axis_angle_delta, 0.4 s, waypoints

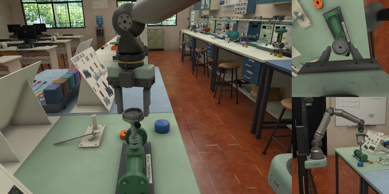R 530 -85 197, 0 0 -100, -96 28 0, 62. Camera 499 429 428, -1 -93 -36, -100 2 -2

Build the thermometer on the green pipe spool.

position: 0.0 0.0 0.0; rotation: 0.00 0.00 1.00 47.5
